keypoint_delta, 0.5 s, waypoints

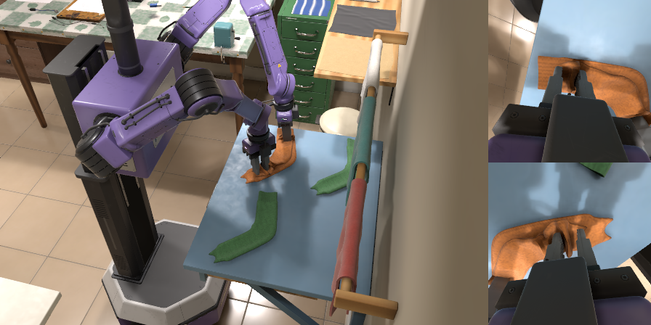R 20 1063 1072, 4 100 -6, -85 0 -53, 25. L 116 1063 1232, 12 99 -1, -5 0 -100, 25. Base. Camera 1865, -2 70 72, 100 3 0

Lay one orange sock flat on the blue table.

R490500494515500509486500491 L501500510499501484500500518 B500500500
